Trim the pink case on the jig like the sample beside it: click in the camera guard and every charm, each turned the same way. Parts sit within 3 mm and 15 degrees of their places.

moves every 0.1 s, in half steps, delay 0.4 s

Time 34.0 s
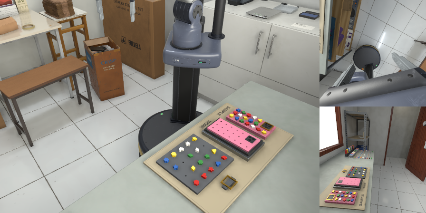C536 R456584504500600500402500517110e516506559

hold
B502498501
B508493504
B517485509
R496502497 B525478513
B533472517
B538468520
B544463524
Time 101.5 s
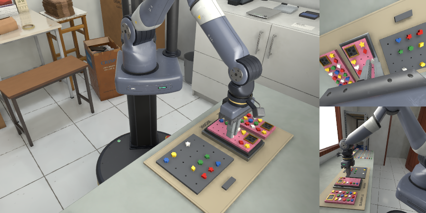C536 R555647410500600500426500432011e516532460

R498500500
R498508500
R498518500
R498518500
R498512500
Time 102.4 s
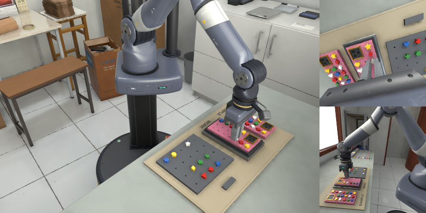C536 R557651411500600500428500431011e518534459

hold
R498506500
R497512503
R497518503
R497524503
R497524503
hold
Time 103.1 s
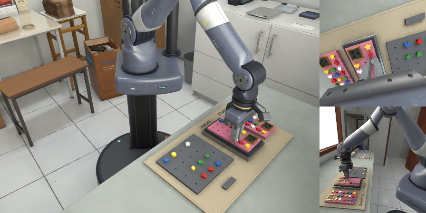C536 R556651410500600500427500431011e518535459

hold
R497510503
R498502500502500500510
R498500500502500500504
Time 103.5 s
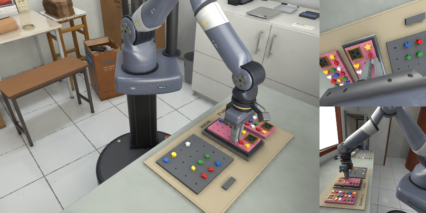C536 R556652411500600499427500431011e519535459

R498494500
R498482502
R493472497500498500500
R472476474500494500500
R448484444500490500506
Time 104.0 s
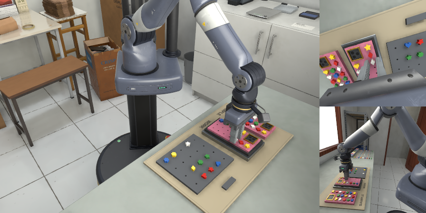C536 R556652410500600500428500431015e518535459

R434494427500486500500
R429500422498486500500
R427506422498486500500
R430512426500484500500
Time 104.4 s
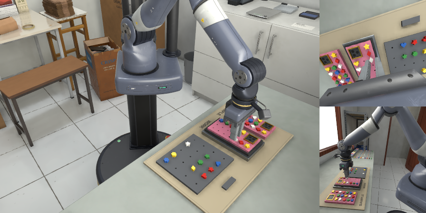C536 R553648406500600500430500429015e514534457

R449526448500486500500
R473534473500490500500
R490522490498494500500
R496506499
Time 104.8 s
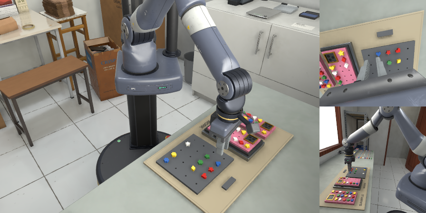C536 R536649387500600500439500421021e507538448

hold
hold
R500506500500504500500
R500514502500506500500
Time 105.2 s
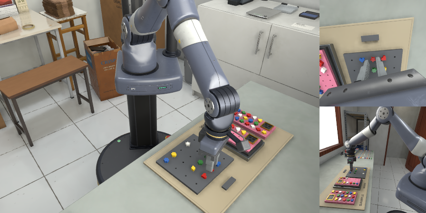C536 R532654384500600500443500418021e506542444

R500514502
R498508502500502500500
hold
hold
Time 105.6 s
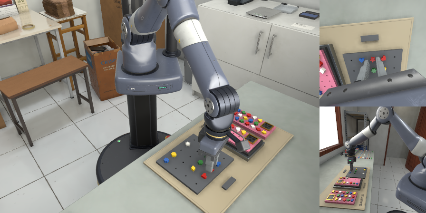C536 R533655384500600500442500419021e506543444

R498498502500500500478
hold
hold
hold
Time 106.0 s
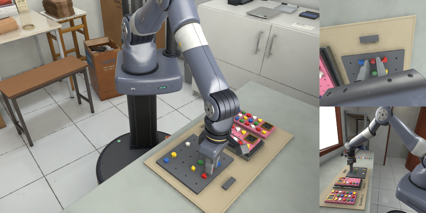C536 R533657384500600500441500420021e506544443

hold
hold
R498484502
R499468506500502500500
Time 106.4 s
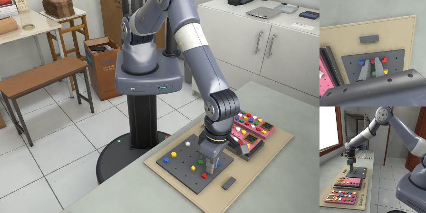C536 R533657384500600500441500420014e506544443

R512452524500514498500
R527448545500526498500
R542464568500532500500
R554486586500534500500
R560498593500536500500
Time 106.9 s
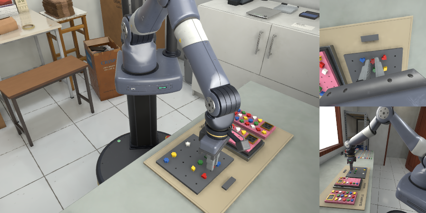C536 R534651386500600500437500422014e506540446

R557498592502536500500
R546502578502532500500
R530506553500526500500
R514504528500514500500
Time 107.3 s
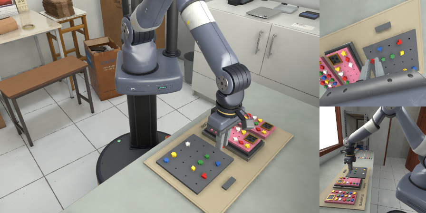C536 R545646402500600499420499441014e511532457

hold
hold
hold
hold
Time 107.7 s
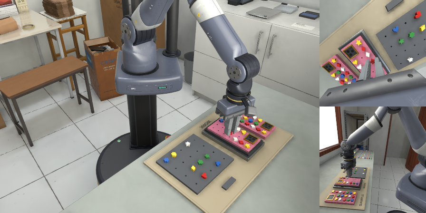C536 R553647415499600500410499457014e515530462

R498510500500502498500
R497520503500504498500
R497518503
R498512500
